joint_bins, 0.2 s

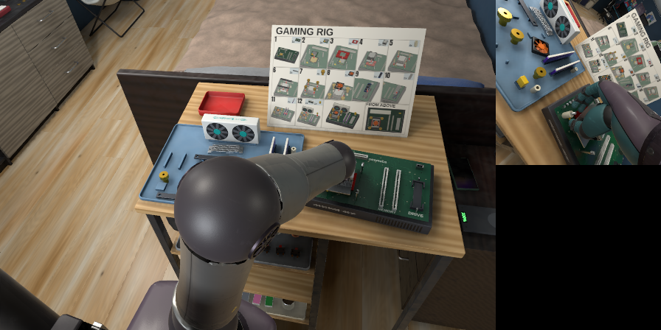R joints 85 14 63 120 32 25 -86, 463 -115 90, 13 -16 -98, 87 49 4, 20, tips 15 29 125, 24 64 125, 6 64 125, -10 40 61, -22 40 56. Torso joints 562. Base. Camera -109 -193 774, 62 28 -73, 33 -94 -8

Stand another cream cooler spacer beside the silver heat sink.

129 128 128 128 128 128 128 52 128 128 128 128 128 128 128 128 128 128 128 129 128 128 128 128 128 128 128
